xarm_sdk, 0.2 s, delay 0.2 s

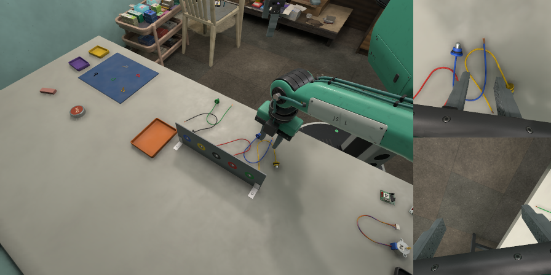R 547 -97 225, 0 0 -100, 0 100 0, 110. L 554 266 57, 1 0 -100, -75 66 0, 36. Camera 728 624 589, 3 -56 -82, -100 -3 -1
right.set_servo_cartesian([547.4, -97.0, 225.0, -179.9, -0.1, -180.0])
right.set_gripper_position(850)
left.set_servo_cartesian([553.8, 265.8, 56.7, -179.8, 0.2, -131.0])
left.set_gripper_position(275)

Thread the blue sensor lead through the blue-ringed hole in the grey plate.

right.set_servo_cartesian([547.6, -96.9, 225.3, -180.0, -0.1, -180.0])
left.set_servo_cartesian([543.9, 266.3, 47.4, -179.8, -0.1, -122.6])
